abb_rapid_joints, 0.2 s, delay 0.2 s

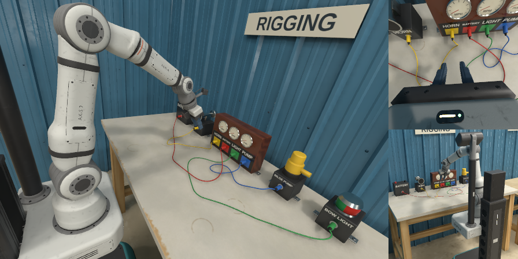R joints -13 4 115 -11 31 20, 570 93 162, 51 1 -86, 1 -100 -1, 30. Torso joints 357. Base. Camera 81 -526 497, 55 72 -42, 82 -55 13
MoveAbsJ [-12.7,4.0,115.4,-11.1,31.1,20.2], vmax, fine, tool0;
g_MoveTo 29.6;
Set_torso [357.3];
Set_base [0.0,0.0,0.0];

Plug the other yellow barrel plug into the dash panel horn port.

Stop;
